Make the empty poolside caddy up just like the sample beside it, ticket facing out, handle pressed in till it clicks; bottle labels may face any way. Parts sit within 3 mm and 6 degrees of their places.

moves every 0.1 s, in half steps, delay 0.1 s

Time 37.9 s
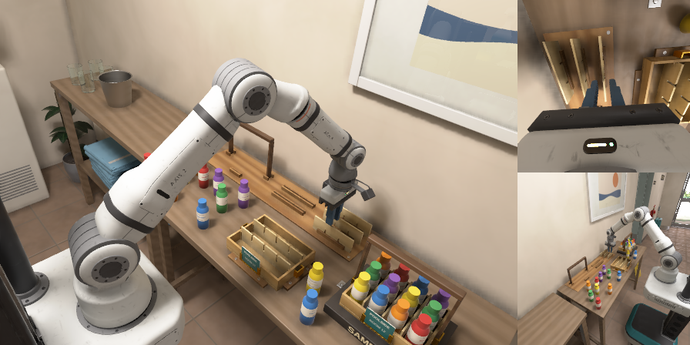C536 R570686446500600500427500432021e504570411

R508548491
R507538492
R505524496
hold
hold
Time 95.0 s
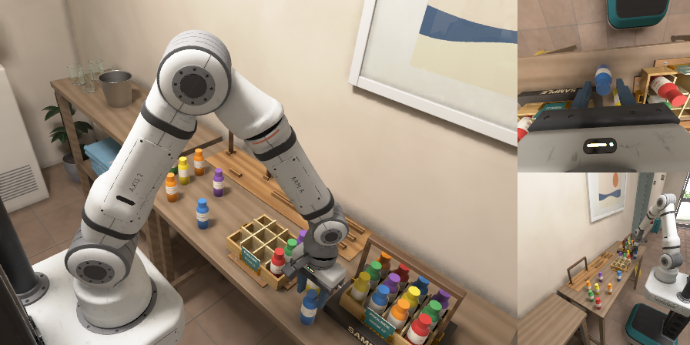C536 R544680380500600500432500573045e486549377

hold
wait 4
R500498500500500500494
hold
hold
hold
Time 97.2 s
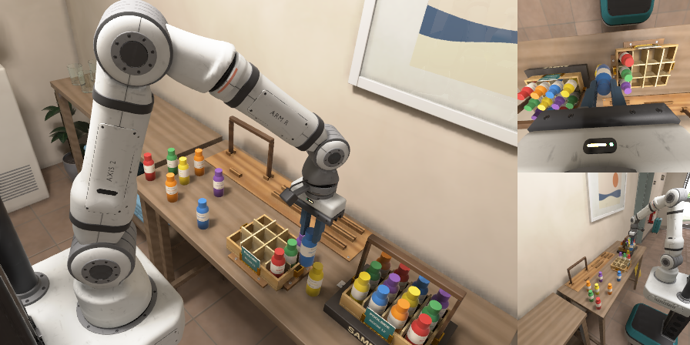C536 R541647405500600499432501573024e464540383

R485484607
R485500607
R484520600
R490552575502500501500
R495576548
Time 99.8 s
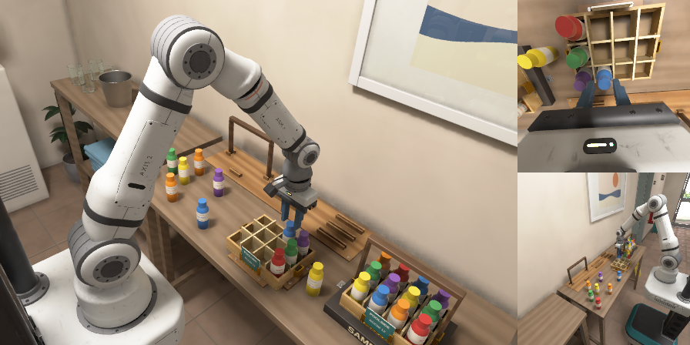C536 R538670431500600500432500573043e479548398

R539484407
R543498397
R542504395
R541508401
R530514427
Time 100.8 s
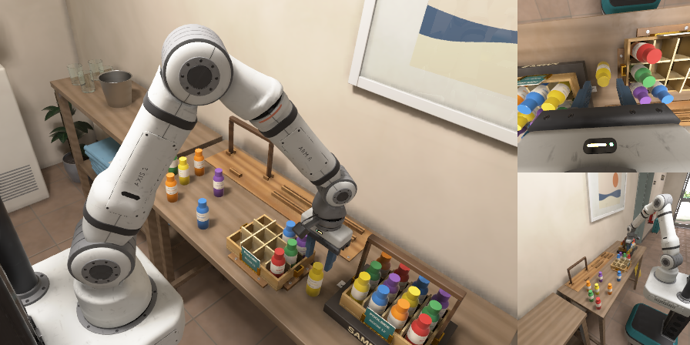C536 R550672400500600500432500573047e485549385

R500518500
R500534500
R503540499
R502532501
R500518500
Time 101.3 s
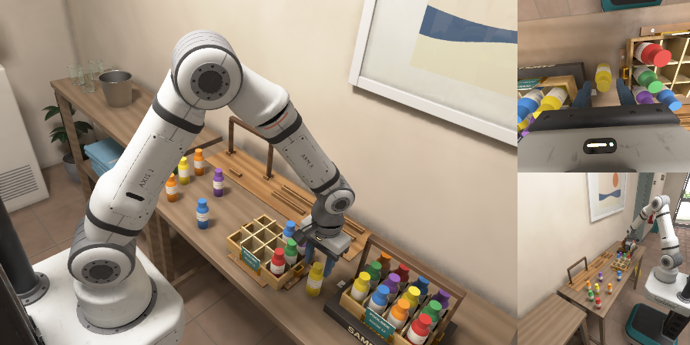C536 R551679400500600500432500573047e490551386

hold
hold
R498500499500500500473
hold
hold
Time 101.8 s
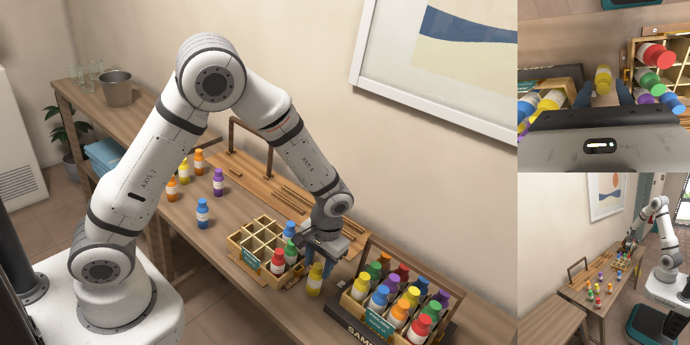C536 R551680400500600500432500573035e490552386

hold
hold
hold
hold
R500500500500500500494
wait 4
R500476500
R500448500
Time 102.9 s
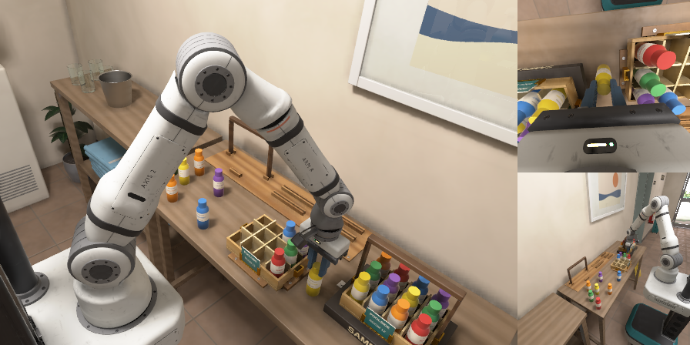C536 R551678400500600500432500573024e489551386

R498416503
R493398508
R479394523
R463402538
R449422558
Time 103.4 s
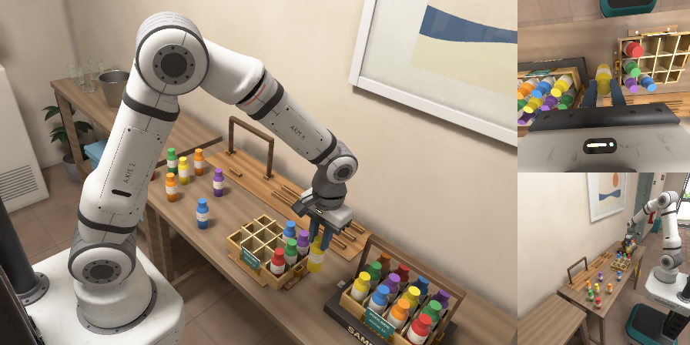C536 R547654404500600500432500573024e472543384

R439442571
R430470577
R429496579502500501500
R443538564
R462570545
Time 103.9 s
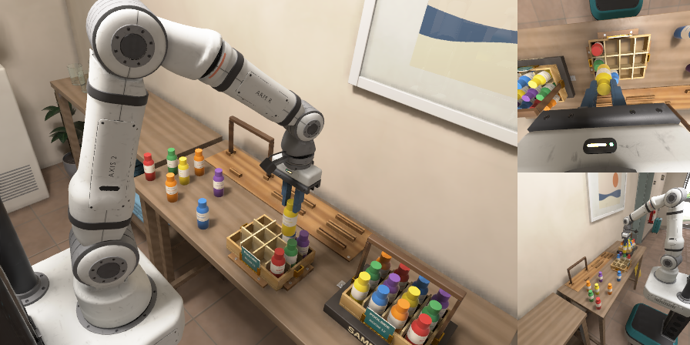C536 R530649422500600500432500573024e461540387

R482576522
R493556508
R498530499
hold
hold
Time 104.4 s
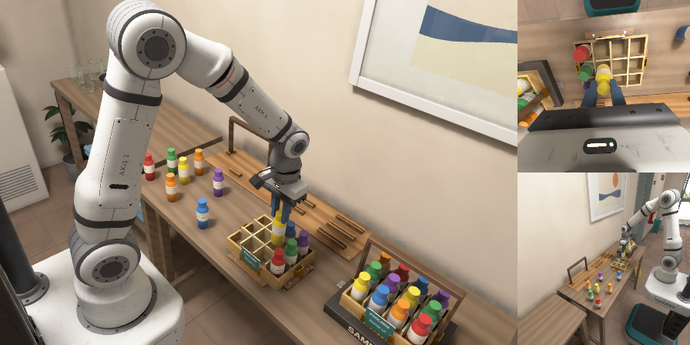C536 R528661425500600500432500573024e467542391

hold
R500524500
R502550501
R502568501
R500566500
R498550499
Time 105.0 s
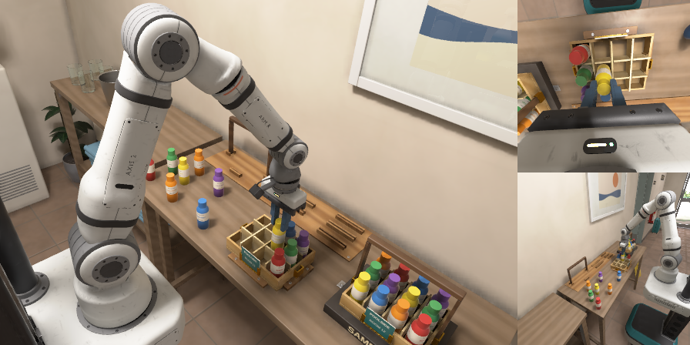C536 R528672425500600500432500573024e474545395

R500530500500500500510
R500514500
hold
hold
hold
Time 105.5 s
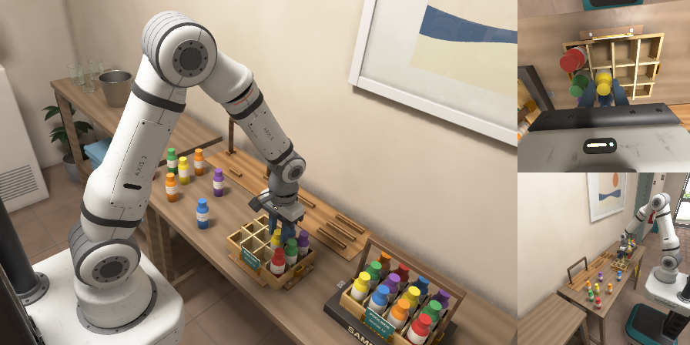C536 R528678425500600500432500573034e477547396

hold
R500476500
R496454502500500500513
R473448519
R446462540
R426480558
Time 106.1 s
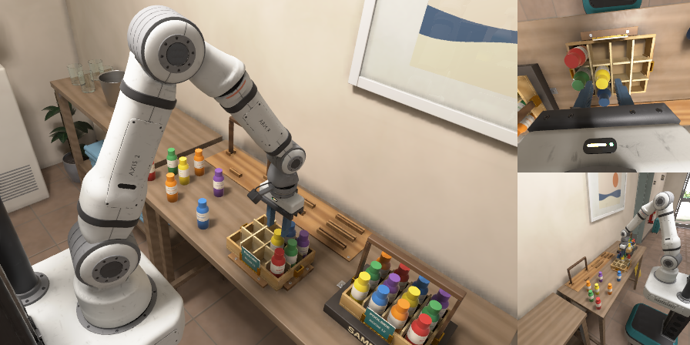C536 R523669429500600500432500573047e469543394

R417496565
R414504565
R412506566
R412504566
R411504568
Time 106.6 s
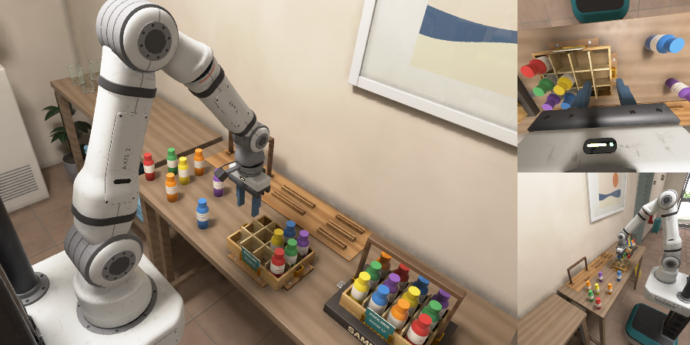C536 R503669444500600500432501573047e459542399

R411504568
R412504566
R413504567
R413506567
R411506568
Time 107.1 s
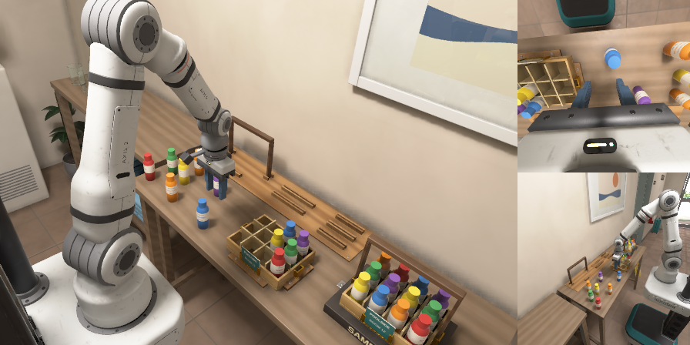C536 R481670461501600499432501573047e453543406

R411504568
R411504568
R413506567
R414506565
R419504561
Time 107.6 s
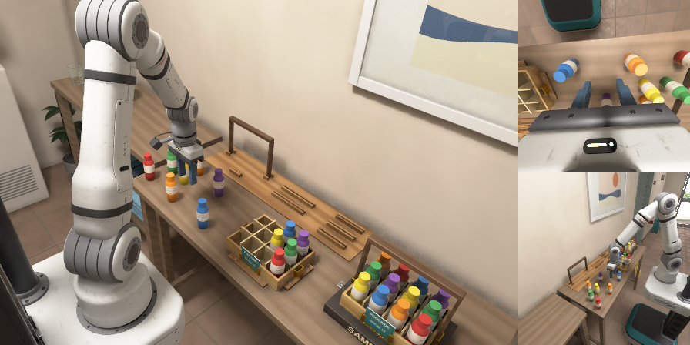C536 R458671478501600499432501573047e445546416

R436504548
R457502533
R478502517
hold
hold
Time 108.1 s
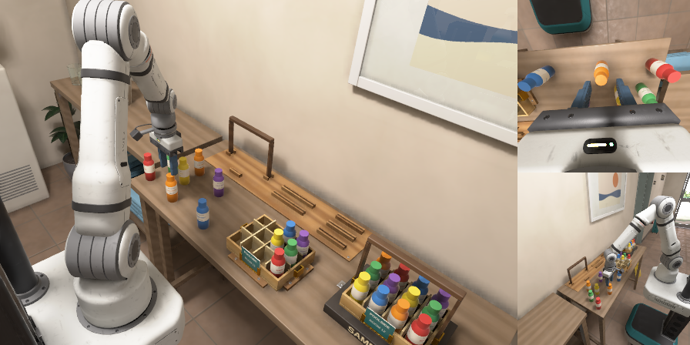C536 R446672488500600500432501573047e442548421

hold
hold
R504514493
R507530488
R506538490
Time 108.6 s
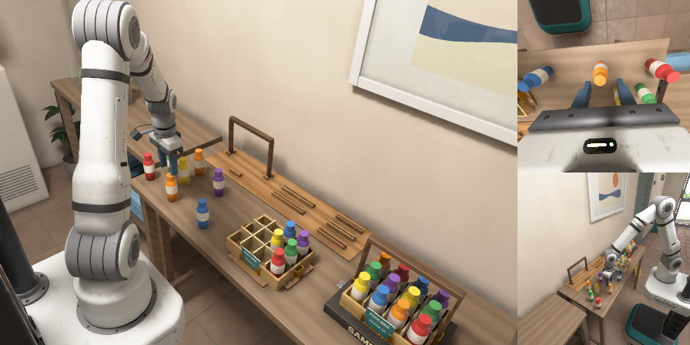C536 R446674487500600500432500573047e442549423

R502536497
R500522500
R500508500
hold
R498498499502500501473
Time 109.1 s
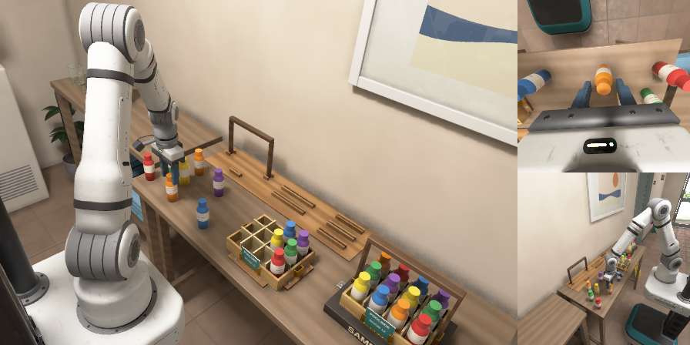C536 R447680486500600500432500573047e442551426

R500500500
R500500500500500500500
hold
hold
hold
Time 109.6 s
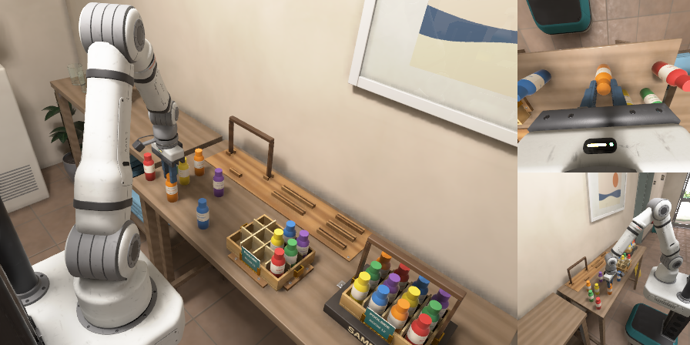C536 R447680486500600500432500573024e442551426

hold
R500500500500500500494
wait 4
R500474500
R500446500
R502416497
R507400492
R521396480
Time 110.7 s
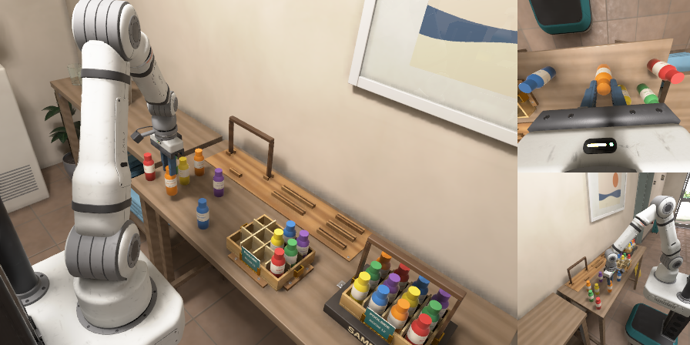C536 R447667486500600500432500573024e442545415

R538406464
R559436444
R574466430
R583488424
R584496422
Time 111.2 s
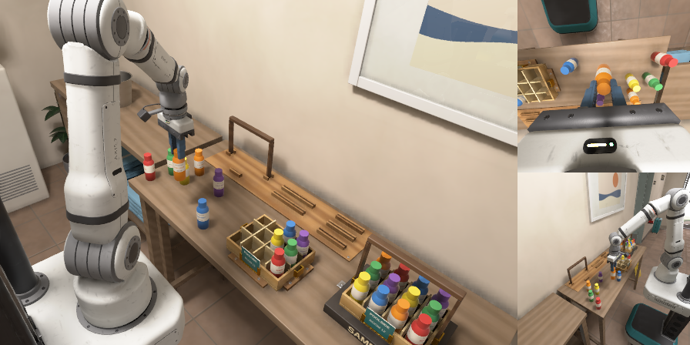C536 R461650473499600500432499573024e444539396

R585502420
R585504420
R585502420
R585502420
R585502420
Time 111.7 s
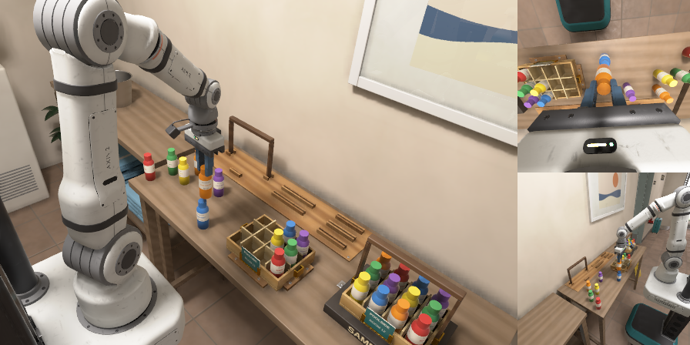C536 R482650453499600501432499573024e445538386

R585502420
R586504419
R586504419
R587502421
R584506422
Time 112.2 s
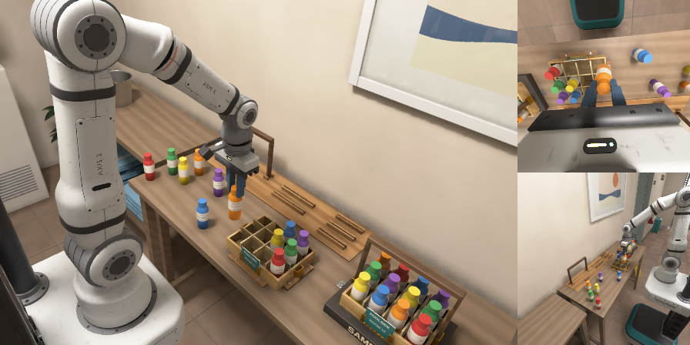C536 R503651432499600501432499573024e448537382

R578522428498500496500
R567540438
R544550461
R520548482
R506530494
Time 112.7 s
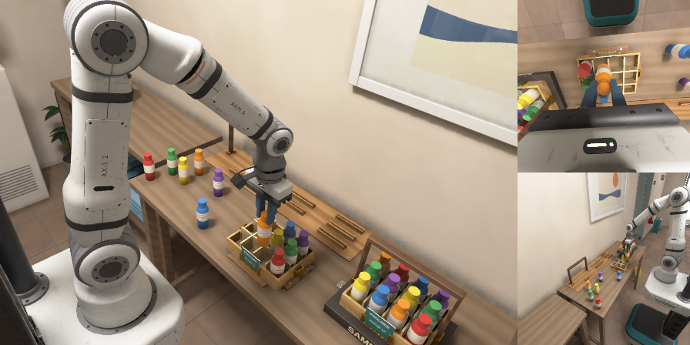C536 R519660417500600500432500573024e458539385

hold
hold
hold
R499526502
R500552500
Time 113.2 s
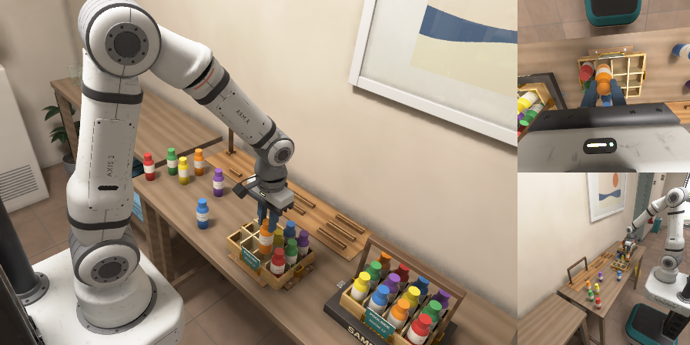C536 R519664417500600500432500573024e460540386

R502568501
R502566501
R500550500
R498532499500500500510
R498514499500500500509
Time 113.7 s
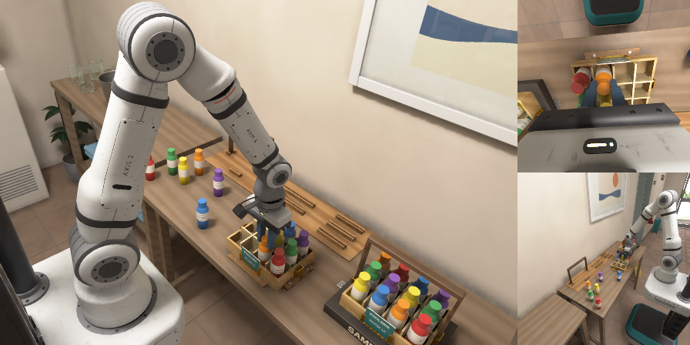C536 R520677417500600500432500573024e471543392

hold
hold
hold
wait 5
R500476500
R495454504500500500513
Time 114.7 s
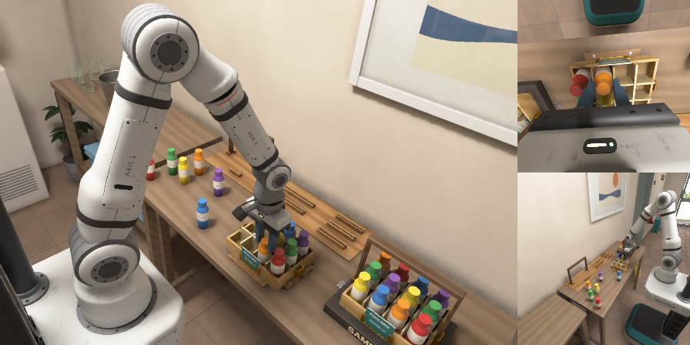C536 R520675417500600500432500573033e470543391

R475448522
R452462548
R434480568
R425494574
R422502577
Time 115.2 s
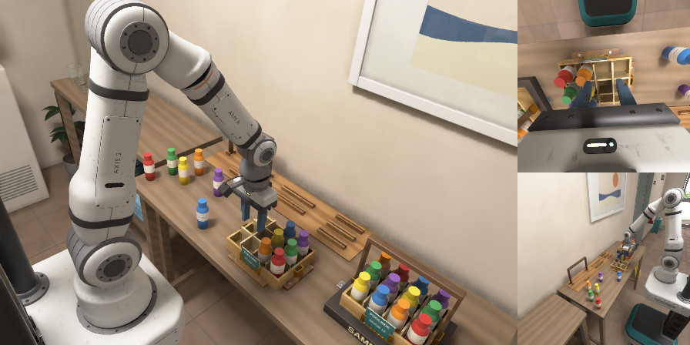C536 R507668429501600499432501573046e458540391

R422504579
R421504581
R420504580
R420504580
R421504578502500504500
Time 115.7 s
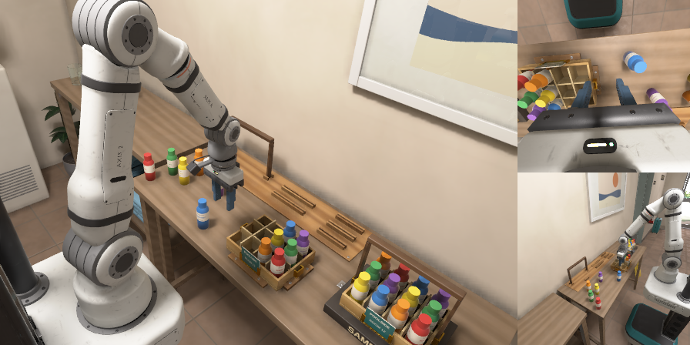C536 R487669450501600499432501573046e453541398

R421504578
R422504579
R421504581
R421504581
R420504580
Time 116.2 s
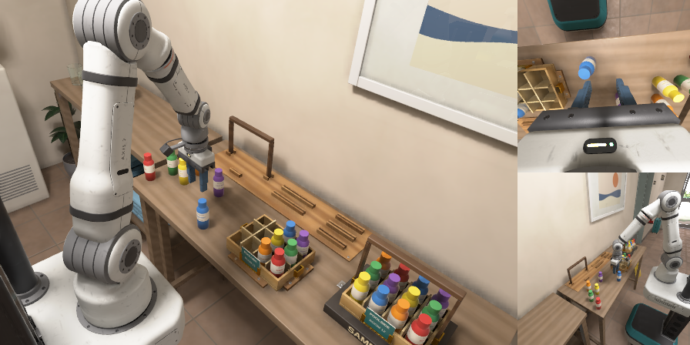C536 R467670470500600500432500573046e449543409

R420504580
R421504581
R422504579
R422504577
R421504578
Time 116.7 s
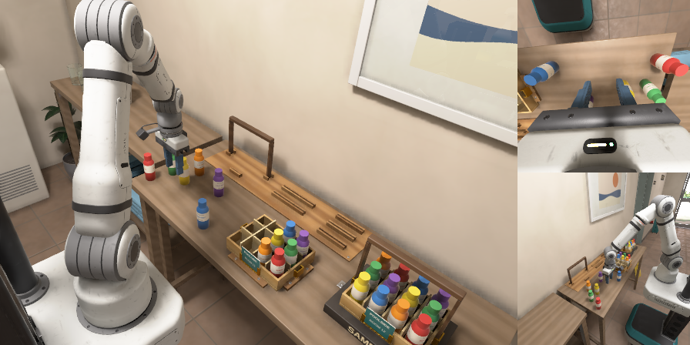C536 R447670490500600500432500573046e442549422

R421504578
R423504578
R424504576
R429504572
R444502555
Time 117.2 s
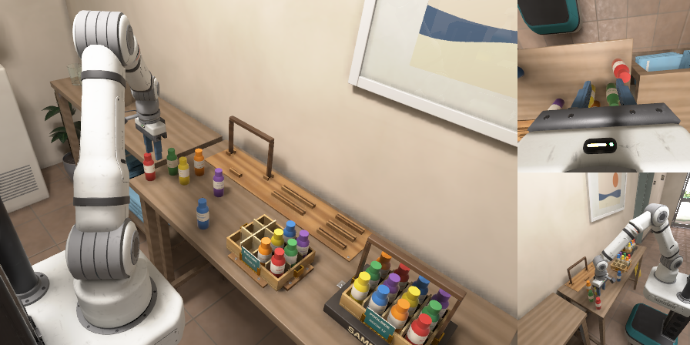C536 R425672512500600500432501573046e433558436

R461500537
R482500519
hold
R500500500
hold
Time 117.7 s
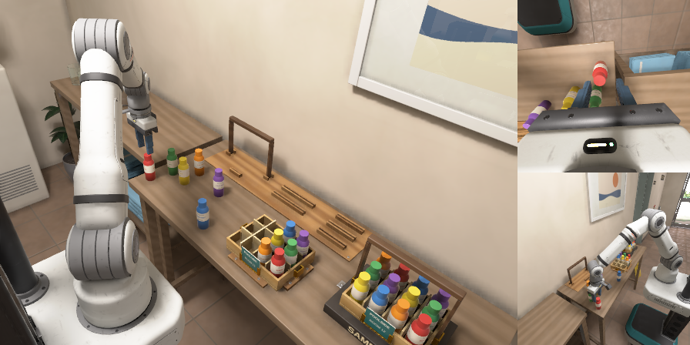C536 R422672516500600500432500573046e431561439

hold
hold
R504514493
R507530488
R506540490
R502536497
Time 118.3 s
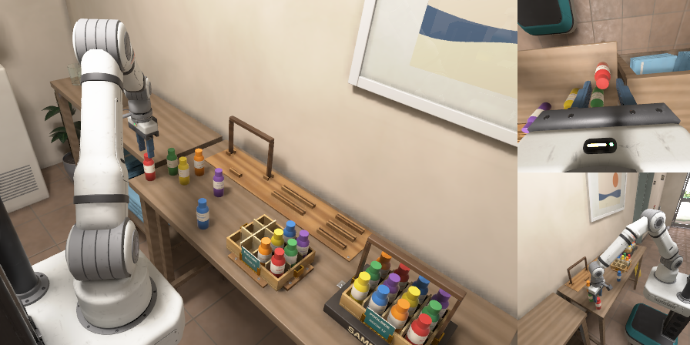C536 R423677514500600500432500573046e431562441

R500522500
hold
hold
R501500498500500500473
hold
hold
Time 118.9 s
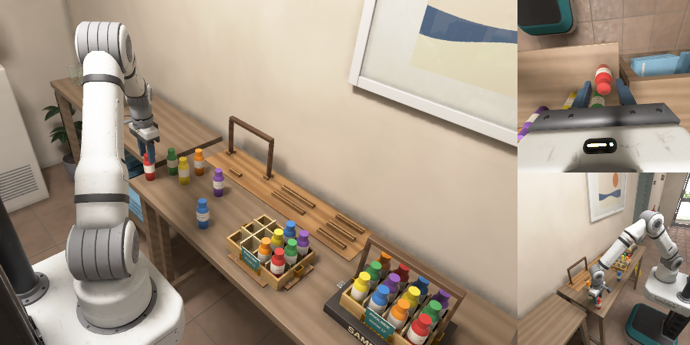C536 R423680514500600500432500573046e431563442

hold
hold
hold
hold
R500500500500500500494
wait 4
R503476499
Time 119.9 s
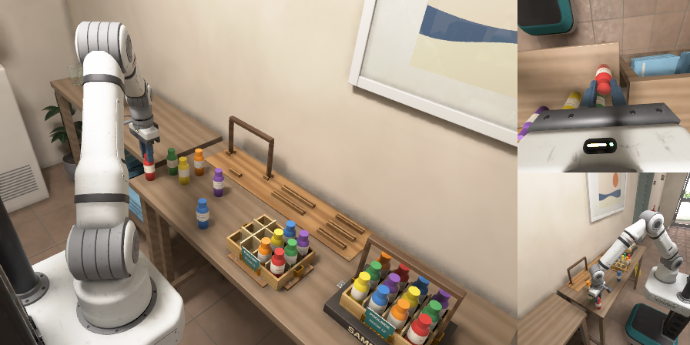C536 R423680514500600500432500573024e431563442

R511456493
R539452474
R567466454
R585476444
R590484439
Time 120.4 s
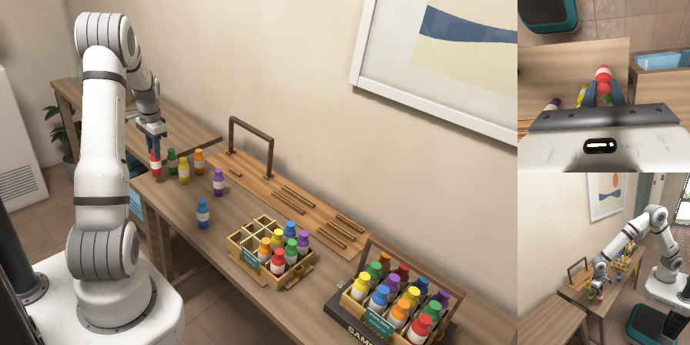C536 R435671506500600500432499573024e437555432

R591488438
R593488439
R593486439
R590486439
R590488439
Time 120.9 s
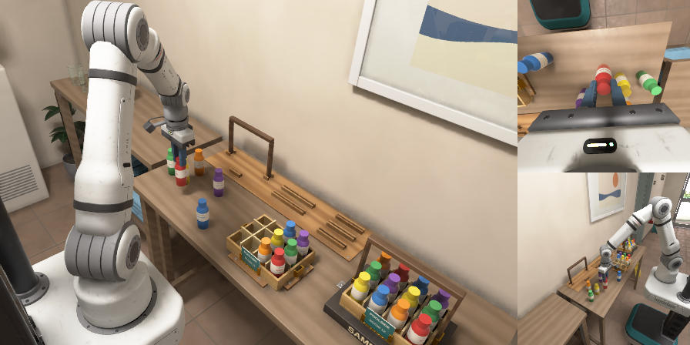C536 R461667488499600500432499573024e447548420

R593488439
R593488439
R593488439
R591488438
R593488439
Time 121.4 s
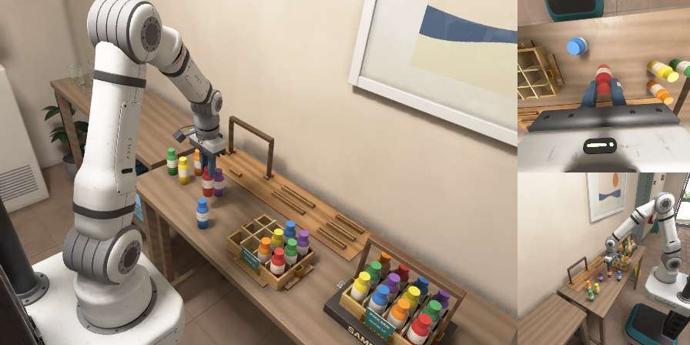C536 R482665474499600500432499573024e454544410

R593488439499500497500
R593488439
R591488438
R591488438
R593488439
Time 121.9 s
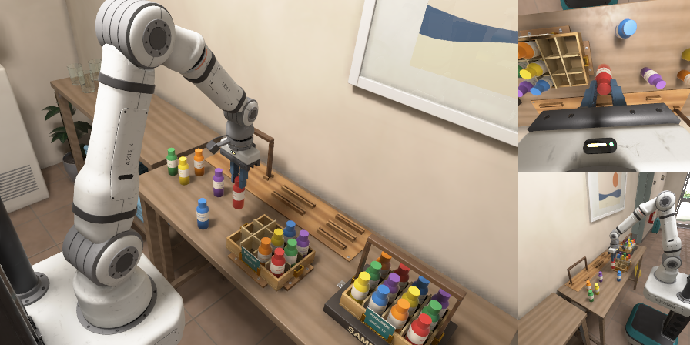C536 R506662458500600501432499573024e461543402

R591488441
R590488442498500499500
R584490445
R564500459
R539512474
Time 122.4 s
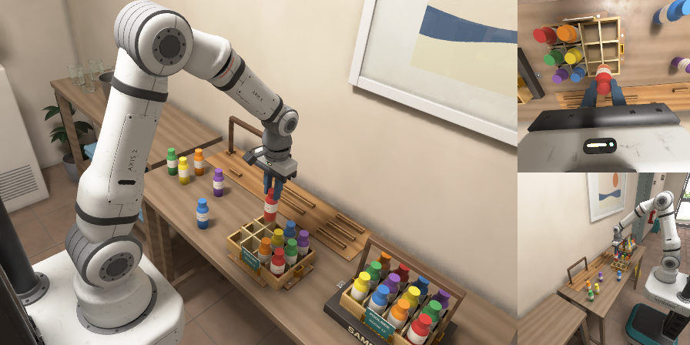C536 R527660443499600500432499573024e469544398

R518512490
hold
hold
hold
hold
R499524502
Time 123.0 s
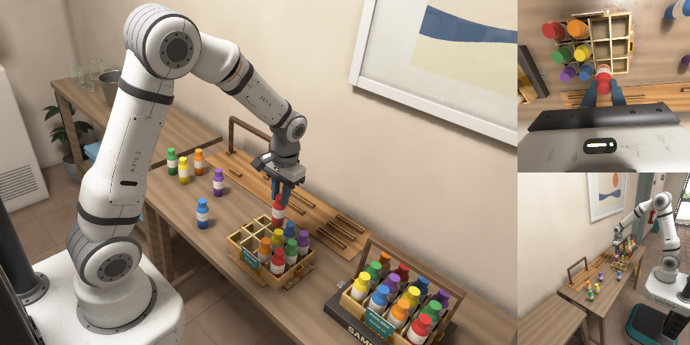C536 R529661442500600500432500573024e471545399

R498550499
R500568500
R500566500
R498550499
R498532499500500500510
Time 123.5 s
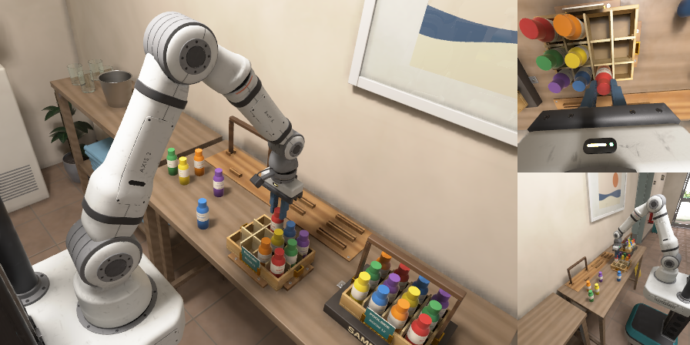C536 R529676442500600500432500573024e478549404

R498514499500500500509
R500504500
hold
hold
hold
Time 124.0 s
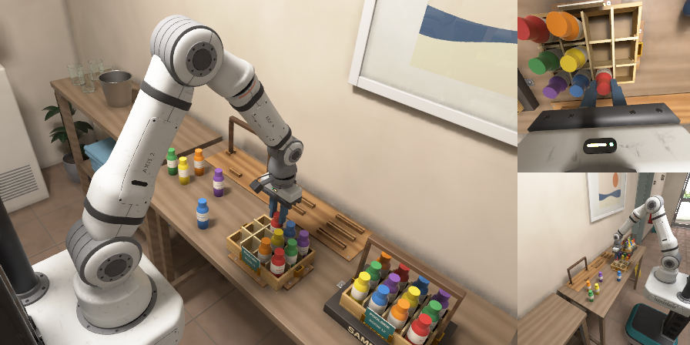C536 R529678442500600500432500573033e479550405

hold
hold
R500476500
R495454504500500500513
R476448525
R455462552
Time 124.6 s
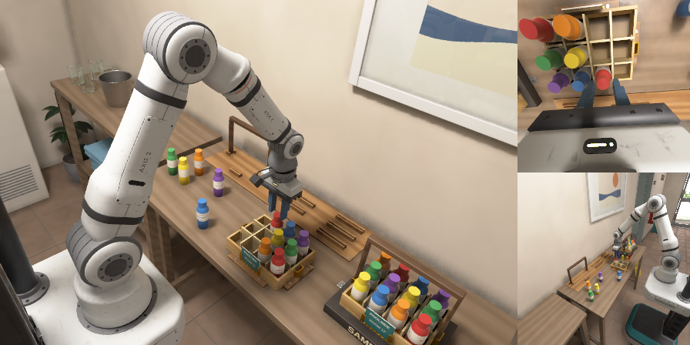C536 R527671444500600500432500573038e474548403

R439482575
R432498583
R428506585
R428508585
R428508585
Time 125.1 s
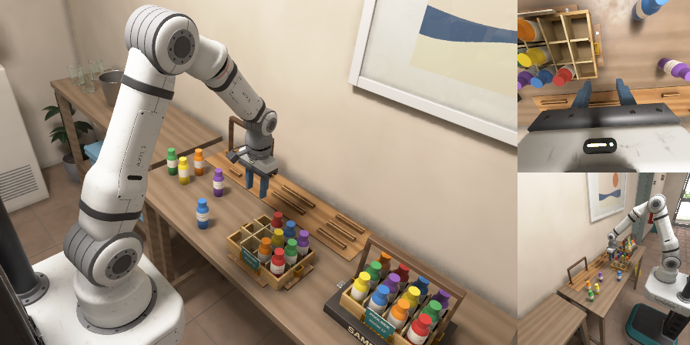C536 R508669467500600499432501573046e467548411

R428506585
R428506585
R428506585
R429506583502500501500
R435506578
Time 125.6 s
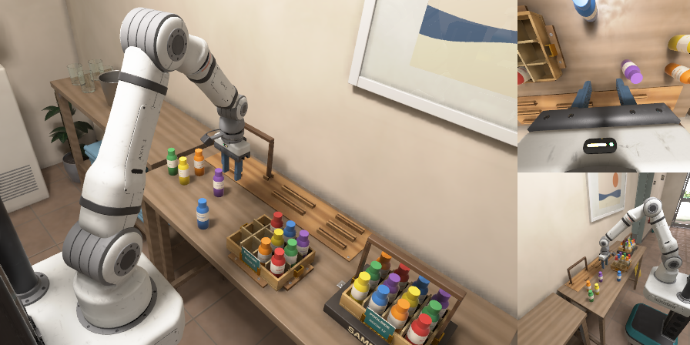C536 R491671487500600499432501573046e461552423

R447504561
R464502541
R483500520
R495500509
hold
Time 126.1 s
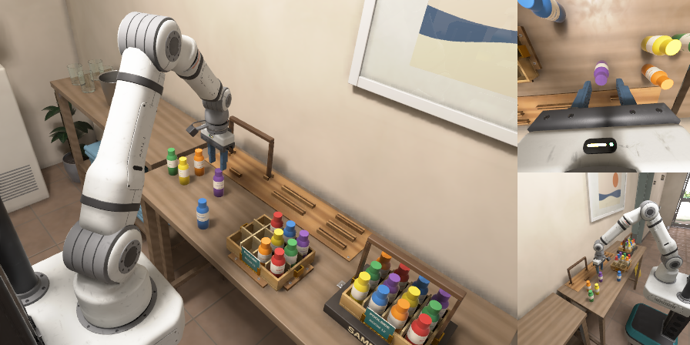C536 R483672497500600500432500573046e458555429

hold
R502516492
R504530489
R503538490
R502534497
R498522499
